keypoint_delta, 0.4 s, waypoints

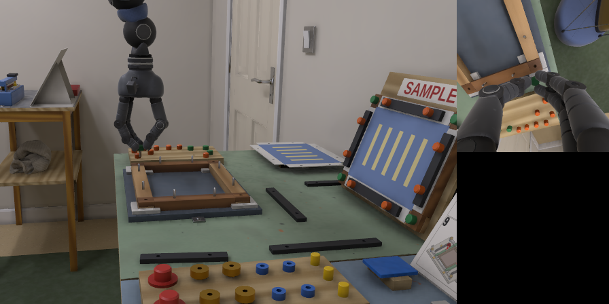R -206 255 1170, 1 100 0, -99 1 17, 5, tips 0 -14 177, 15 13 178, -15 13 178. Base. Camera 339, 1 23 97, 100 -3 0

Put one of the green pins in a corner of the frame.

R491505488493500502503500497t500503499i500498499m500497499 B500500500
